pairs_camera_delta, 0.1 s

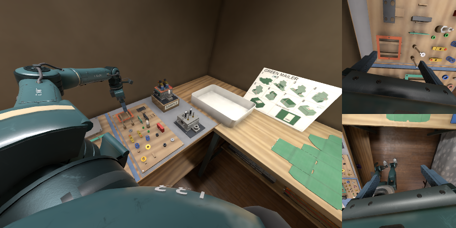R 452 70 52, 0 74 67, 79 41 -46, 110. L -306 -59 734, 1 75 66, 47 58 -67, 110. Base. Head 38 42. Camera 580, 0 -74 -67

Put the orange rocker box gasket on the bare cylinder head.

R: position x=+0 y=+0 z=+0 | L: position x=-25 y=+13 z=+42 rotation rx=+0.5 ry=-5.9 rz=-5.4 | base forward=+0 left=+0 turn_left=+0.0 | head pan=-0.1 tilt=+0.0
